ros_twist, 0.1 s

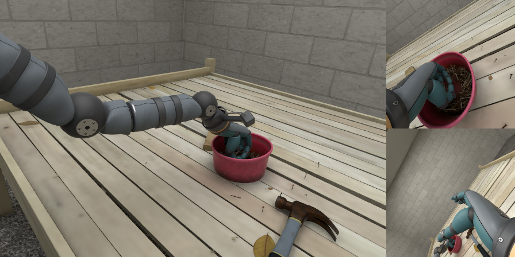R 532 -70 827, -6 98 17, 100 5 5, 96, tips 15 -12 123, 21 106 124, 4 106 125, -13 107 122, -28 104 102. L 531 515 477, 19 -5 -98, -64 -76 -9, 0, tips 18 -38 106, 19 -54 108, 6 -45 63, -10 -43 56, -22 -42 51. Camera 395 -113 858, 0 91 -42, 100 2 5

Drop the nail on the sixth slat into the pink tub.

right_twist: {linear: {x: 0.000, y: 0.000, z: 0.000}, angular: {x: 0.00, y: 0.00, z: 0.00}}
right_gripper: {position: 0.096}
right_thumb: {thumb_x: 0.000, thumb_y: 0.000, thumb_z: 0.000}
right_index: {index_x: 0.000, index_y: 0.000, index_z: 0.000}
right_middle: {middle_x: 0.000, middle_y: 0.000, middle_z: 0.000}
right_ring: {ring_x: 0.000, ring_y: 0.000, ring_z: 0.000}
right_little: {little_x: 0.000, little_y: 0.000, little_z: 0.000}
left_twist: {linear: {x: 0.000, y: 0.000, z: 0.000}, angular: {x: 0.00, y: 0.00, z: 0.00}}
left_gripper: {position: 0.007}
left_thumb: {thumb_x: 0.000, thumb_y: 0.000, thumb_z: 0.000}
left_index: {index_x: -0.001, index_y: -0.018, index_z: 0.001}
left_middle: {middle_x: 0.000, middle_y: -0.004, middle_z: 0.017}
left_ring: {ring_x: 0.005, ring_y: 0.011, ring_z: 0.017}
left_little: {little_x: 0.000, little_y: 0.001, little_z: 0.011}
